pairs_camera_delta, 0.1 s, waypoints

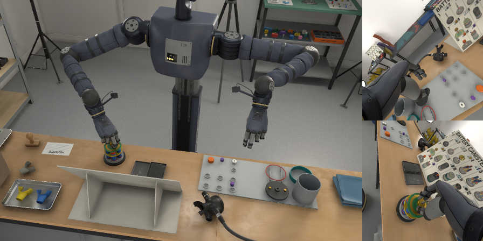R -303 97 1411, -3 75 66, 65 52 -55, 16, tips 15 31 124, 24 62 125, 6 63 125, -9 41 57, -21 41 52. L 263 78 1254, -3 75 66, 27 -63 73, 31, tips 15 -24 125, 24 -70 126, 6 -70 125, -10 -40 66, -21 -39 59. Base. Camera 1112, 3 -75 -66

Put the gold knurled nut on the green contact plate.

R: position x=+1 y=+0 z=+0 rotation rx=-0.7 ry=+9.0 rz=+7.9 grip=-15 thumb thumb_x=+3 thumb_y=+31 thumb_z=-14 index index_x=-3 index_y=-17 index_z=-7 middle middle_x=-1 middle_y=-16 middle_z=-8 ring ring_x=+0 ring_y=+0 ring_z=+0 little little_x=+0 little_y=+0 little_z=-1 | L: position x=+0 y=+0 z=+0 grip=-1 middle middle_x=+0 middle_y=+0 middle_z=+0 ring ring_x=+0 ring_y=-1 ring_z=+0 little little_x=+0 little_y=+0 little_z=+0 | base forward=+0 left=+0 turn_left=+0.0
